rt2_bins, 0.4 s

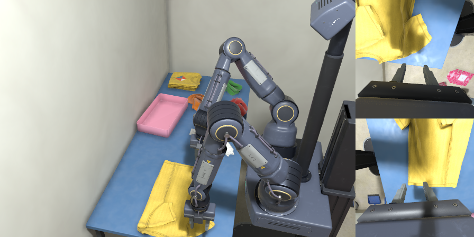R 380 -49 147, 0 0 -100, 100 8 0, 45. L 327 267 98, 0 0 -100, -100 -8 0, 46. Base. Camera 187 972 1159, 23 -76 -60, -96 -26 -3

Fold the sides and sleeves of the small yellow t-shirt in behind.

0 111 107 94 128 128 118 152 109 91 119 128 128 118 149 128 128 128
